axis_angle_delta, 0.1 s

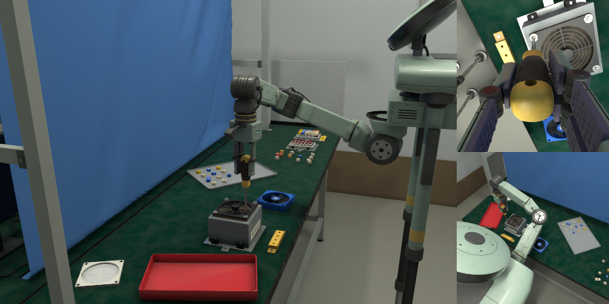R 616 324 265, 0 0 -100, 94 -35 0, 30. Base. Camera 257 1463 712, 32 -89 -31, -94 -33 -2

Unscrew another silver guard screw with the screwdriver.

position: 0.0 -0.1 -0.2; rotation: 0.00 0.00 1.00 30.5; gripper: 2.1
base: 0.0 0.0 0.0
